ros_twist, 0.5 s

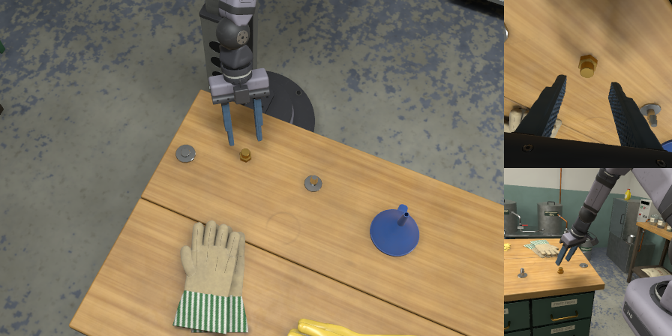R 193 -535 962, 25 -36 -90, 82 57 0, 56. Camera 479 -1149 2248, -17 39 -91, 91 40 0

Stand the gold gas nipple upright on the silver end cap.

twist: {linear: {x: 0.008, y: -0.018, z: -0.083}, angular: {x: 0.00, y: 0.00, z: 0.00}}
gripper: {position: 0.056}
